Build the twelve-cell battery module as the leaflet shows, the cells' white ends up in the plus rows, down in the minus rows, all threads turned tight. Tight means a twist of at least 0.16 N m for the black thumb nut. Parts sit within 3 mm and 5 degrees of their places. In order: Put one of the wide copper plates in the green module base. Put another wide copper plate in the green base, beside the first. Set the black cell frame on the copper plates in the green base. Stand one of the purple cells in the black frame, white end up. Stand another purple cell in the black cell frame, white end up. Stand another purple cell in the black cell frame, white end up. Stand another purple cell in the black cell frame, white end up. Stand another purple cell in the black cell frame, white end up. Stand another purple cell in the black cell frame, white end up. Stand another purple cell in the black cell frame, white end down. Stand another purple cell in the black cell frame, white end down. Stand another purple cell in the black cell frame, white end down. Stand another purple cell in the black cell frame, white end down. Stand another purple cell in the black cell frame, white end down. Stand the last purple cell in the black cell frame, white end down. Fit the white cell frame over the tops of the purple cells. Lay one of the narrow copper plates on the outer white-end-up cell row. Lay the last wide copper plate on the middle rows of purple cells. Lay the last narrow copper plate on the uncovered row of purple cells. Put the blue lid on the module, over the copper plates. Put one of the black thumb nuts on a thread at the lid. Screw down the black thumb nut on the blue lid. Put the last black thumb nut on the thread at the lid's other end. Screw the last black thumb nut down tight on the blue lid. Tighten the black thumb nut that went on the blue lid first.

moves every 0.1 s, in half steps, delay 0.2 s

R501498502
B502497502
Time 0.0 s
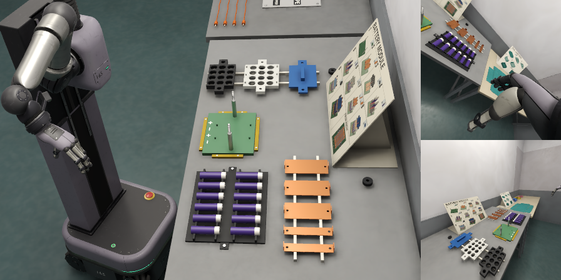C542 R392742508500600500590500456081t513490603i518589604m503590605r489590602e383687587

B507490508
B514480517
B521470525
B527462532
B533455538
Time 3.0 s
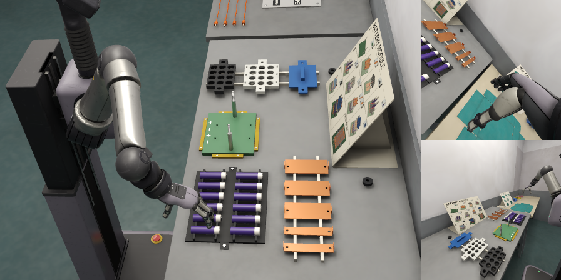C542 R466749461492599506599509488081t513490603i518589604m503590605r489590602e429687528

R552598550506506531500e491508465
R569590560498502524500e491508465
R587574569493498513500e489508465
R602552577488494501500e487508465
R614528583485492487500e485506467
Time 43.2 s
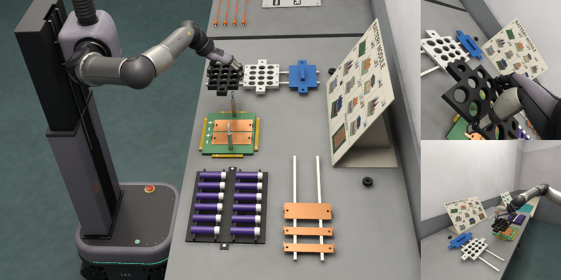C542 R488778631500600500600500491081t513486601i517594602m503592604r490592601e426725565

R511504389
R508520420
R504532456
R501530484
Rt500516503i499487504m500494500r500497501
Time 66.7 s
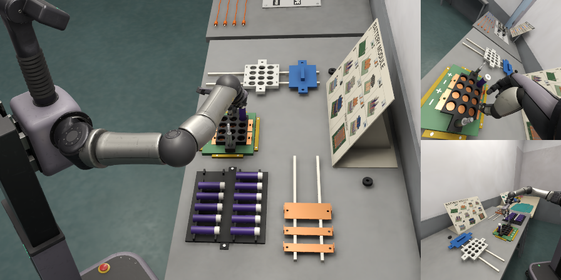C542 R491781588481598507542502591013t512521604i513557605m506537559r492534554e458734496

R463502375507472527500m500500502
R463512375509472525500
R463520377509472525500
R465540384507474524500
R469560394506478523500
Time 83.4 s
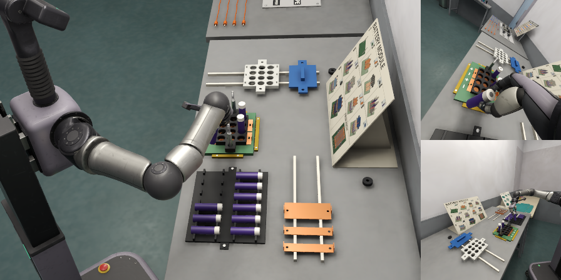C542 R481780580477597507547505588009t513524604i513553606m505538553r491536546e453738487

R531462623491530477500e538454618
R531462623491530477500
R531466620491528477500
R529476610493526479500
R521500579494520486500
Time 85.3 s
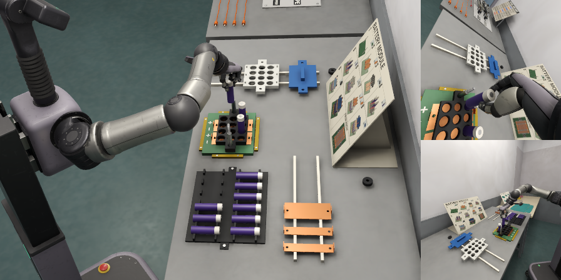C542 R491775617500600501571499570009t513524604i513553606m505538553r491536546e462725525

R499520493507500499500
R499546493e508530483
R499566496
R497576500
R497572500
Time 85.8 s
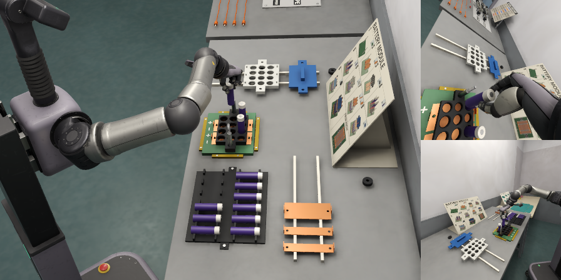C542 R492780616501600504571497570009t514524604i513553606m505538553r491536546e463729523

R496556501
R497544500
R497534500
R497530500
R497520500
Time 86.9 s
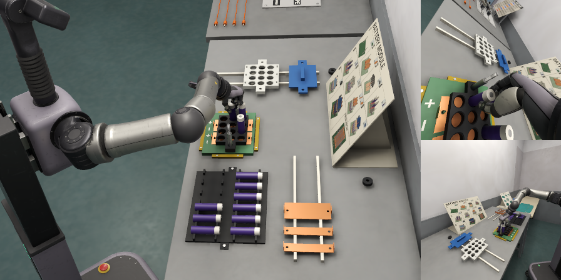C542 R492797616501600504571497570009t514524604i513553606m505538553r491536546e464735525

Rt500498500i500502500
Rt500497500i500503500
hold
Rt500499500i500501500
Rt500501500
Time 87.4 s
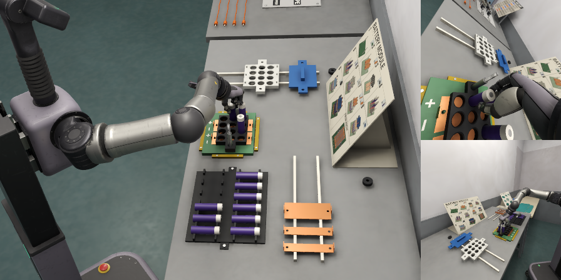C542 R492797616501600504571497570013t514521604i513556606m505538553r491536546e464734525

R499494501
R499476501
R496454496
R491436472503494503500e495482456
R487432439504488510500i500501500m500499504r500499504e491486418
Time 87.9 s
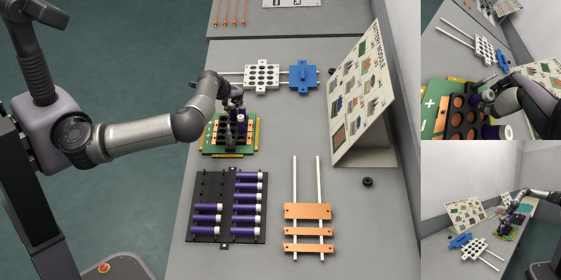C542 R492795616501600504571497570013t514521604i513557606m505538553r491536546e464733524

R483444403506480514500e485502384
R479458379507474518500t499500500m500499506r501498505
R477472366509470520500m500500505r501499504
R475478363507470521500m500500504r500499504
R476482364507470521500t500499500r500500503
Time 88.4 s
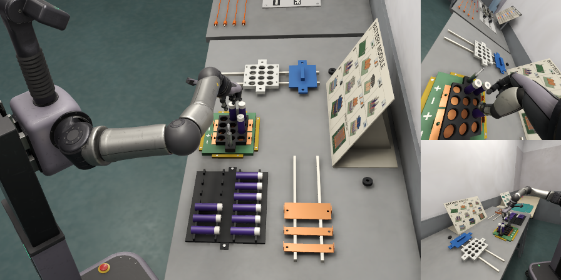C542 R489783599492599507563499578013t513522604i513558606m505536558r491534551e460733501

R476486364507470521500m500500502r500500502
R476492362507468521500
R476496362507468521500
R476500362507468521500
R477504363507470521500
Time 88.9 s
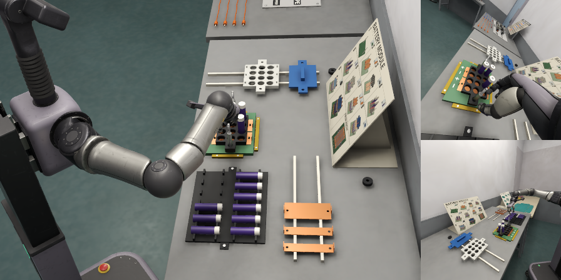C542 R484780569476597510544502590014t513521604i513558606m505536562r492534555e447742478

R477510363507470521500
R477518363507470521500
R477534369507470521500
R479552379506472520500
R483580405504478516500
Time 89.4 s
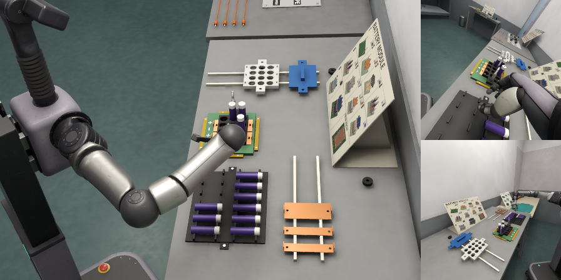C542 R479782540460591509523501597014t513521604i513558606m505536562r492534555e434749467

R488600435503484511500
R493598465
R497580486
R497548497
hold
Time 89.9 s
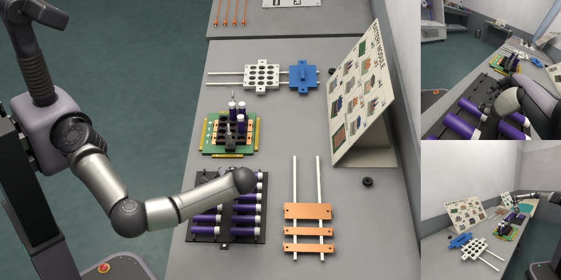C542 R476800523450587506510499599014t513521604i513558606m505536562r492534555e432751465

R499504501
hold
hold
hold
hold
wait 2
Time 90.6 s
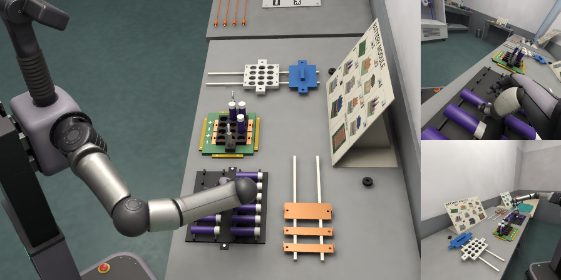C542 R476804523451587505510499600014t513521604i513558606m505536562r492534555e433751466

R500500503
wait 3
R501512501499500501500t500497500i500503499
R501528501
R501540501
R499538501
R499526501
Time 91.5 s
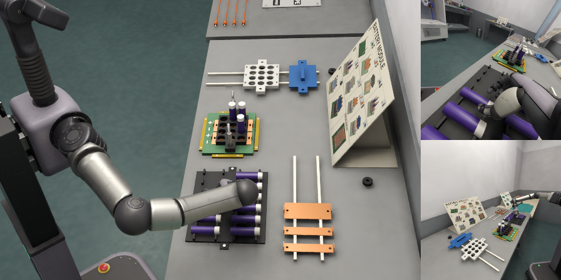C542 R476808523450586505510500600018t513518604i513561605m505537562r492534555e434750467

R499512501499500499500
hold
hold
hold
Rt500505500i500497500
hold
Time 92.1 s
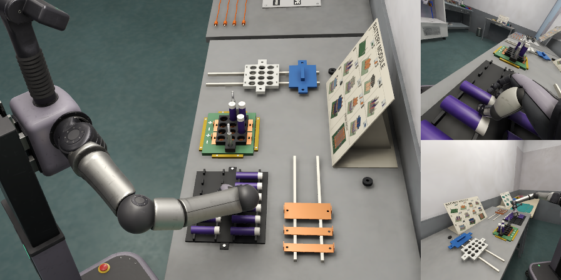C542 R476811523450587505510500600018t513518604i513561605m505537562r492534555e435750467

Rt500505500
Rt500504500i500497500
Rt500504500
Ri499497500
Rt500499500
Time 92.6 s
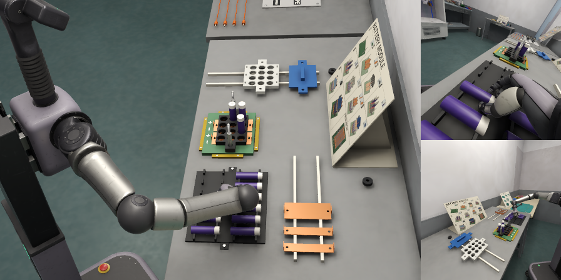C542 R476811523450587505510500600010t513524605i513557605m505537562r492534555e435750467

Rt500501499i500501500
Rt500503499i501499500m500500499r500500499
Rm500500498
R496492501r500500498
R492480503m500500498
R482464504
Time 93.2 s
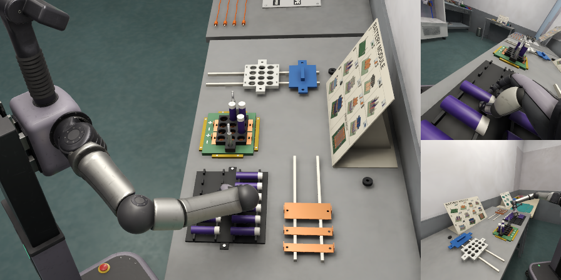C542 R476811523450587505510500600010t513524604i513557605m505537561r492534554e435750467

R469450503
R459446505
R451452505e459506476
R458466506
R472482503
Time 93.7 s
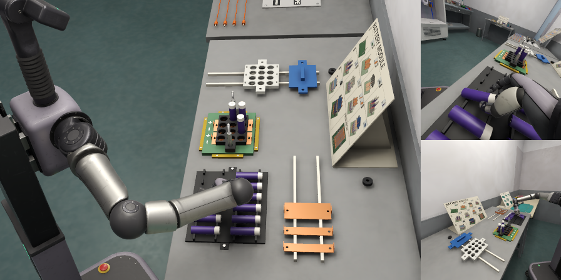C542 R471803523451587505510500599010t513525604i513557605m505537560r492534553e428752463

R489492503
hold
hold
Rt501504499i500496499
R499496501t501508498i500492498m500500498r500501498
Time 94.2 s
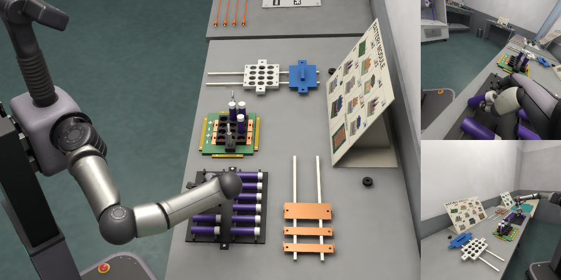C542 R466800524450587505510500600010t513525604i513557605m505537560r492534553e425752462

R500478503t501509498i500491498m500500497r500500498
R502458510r500500498
R507440535497506494500t501509498i501491498m500500497r500500498
R515434565496512487500r500500498
R522432592493518482500m500500498r500500498
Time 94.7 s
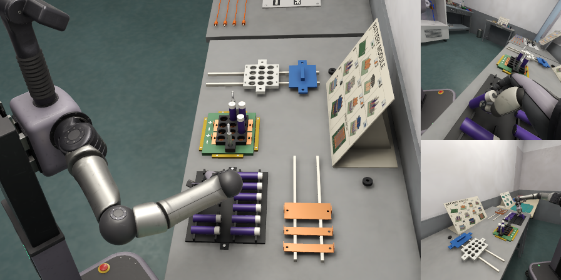C542 R466796524450587505510500599008t513526604i512556605m506537557r492534551e425752462

R528434606493520479500m500500498r500501498
R529438613491520477500
R529440616493522476500
R528444617493522476500m500501499r500501499
R528446617493522476500
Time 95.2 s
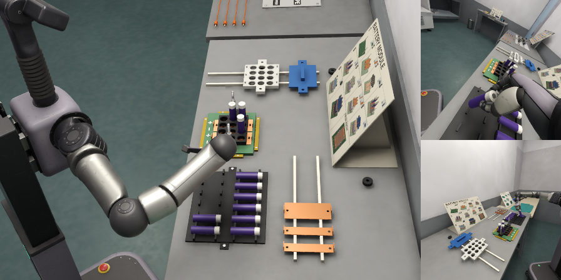C542 R472782544463593505523504597008t513526604i512556605m506537554r492535548e435748467

R530452618493522476500
R531456620491522475500
R531462623491524475500
R531466623491524475500
R530470624493524473500
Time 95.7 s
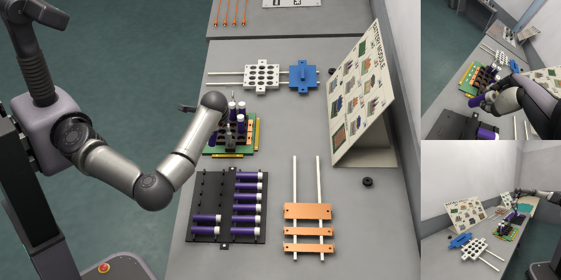C542 R480772569481598503539505592008t513526604i512556605m506538553r492536547e450739482

R530476621493522473500
R528496614493522476500
R525520597493518479500e531480597
R518542565494514486500
R509550531
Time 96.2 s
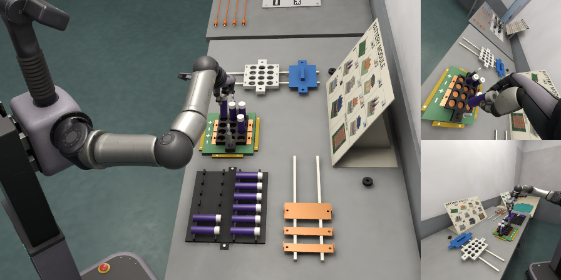C542 R487768595499600499555502584008t513526604i512556605m506538553r492536547e460728505

R503536508
Rt500509498
R497504500
hold
hold
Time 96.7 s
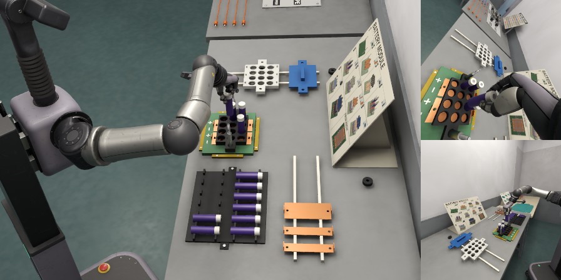C542 R489775601503600497558501581008t513526604i512556605m506538553r492536547e461730509

hold
hold
hold
R499510499503500500500
R499526496504500501500
R499554496
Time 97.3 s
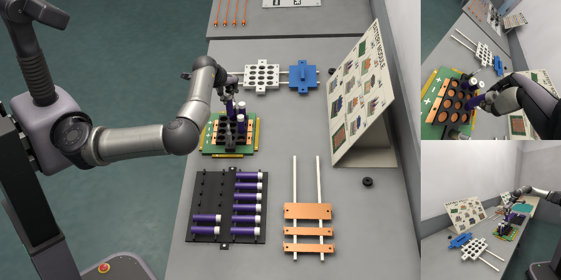C542 R489776601503600497558501581008t513526604i512556605m506538553r492536547e461730509

R497570497
R497574500
R499564501
R496550501
R497538500
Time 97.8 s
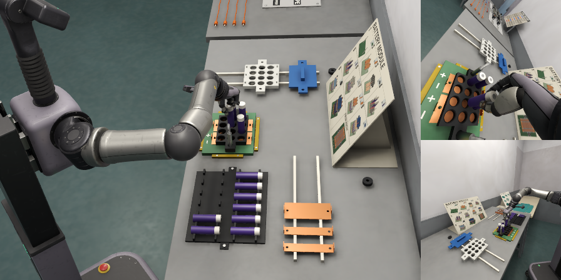C542 R489789600503600498558500581008t513526604i512556605m506538553r492536547e462735508

R496530501
R499526501e503518503
R497518500t499509497i502491497
hold
R497500500
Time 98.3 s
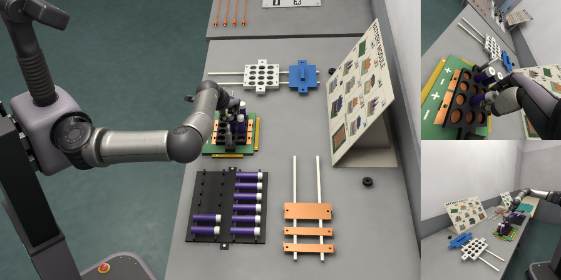C542 R489797600503600498558500581008t512526604i512556605m506538553r492536547e463738509

hold
hold
hold
Rt502507499i501493499
Rt500502500i500498500
R499494501t500499500i500501500
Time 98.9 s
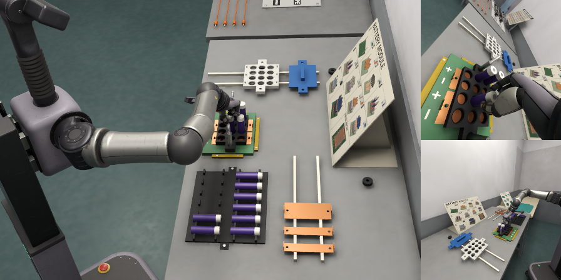C542 R489797600503600498558500581008t511526604i513556605m506538553r492536547e463738509

R499476501
R499452499
R496422490501498501500
R494404475501494504500
R489418439504490510500t500497500m500500501r500499501
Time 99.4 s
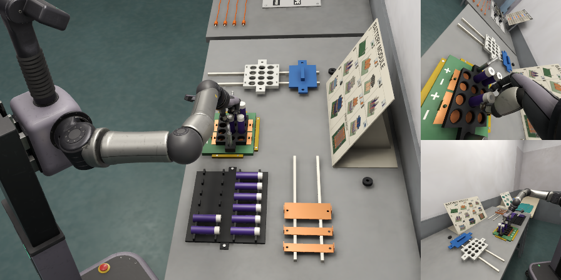C542 R489792600503600499558500581011t511524604i513558605m506538553r492536547e462736508

R483448405506484517500t501497500i500499500m500499505r500499504
R480484380507480521500i499500500m500498506r500499504
R480506372509478523500m500499506r500499505
R479520370507478524500t501499500m500500505r500499504
R479524370507478524500m500500502r500499504
